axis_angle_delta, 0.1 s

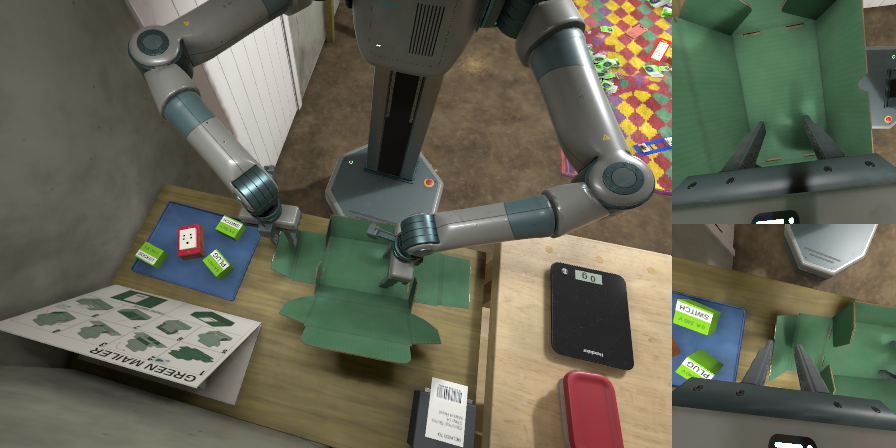R 629 -162 71, -1 5 -100, -14 99 5, 40. L 605 112 16, 2 -16 -99, -99 -14 0, 70. Base. Camera 897 99 896, -39 -16 -91, -32 95 -3

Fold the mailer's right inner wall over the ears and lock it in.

right position: -0.2 1.6 0.4; rotation: 0.98 0.17 0.09 1.0; gripper: 3.9
left position: -0.3 -0.2 -1.4; rotation: -1.00 0.09 0.02 0.6; gripper: 7.0
base: 0.0 0.0 0.0
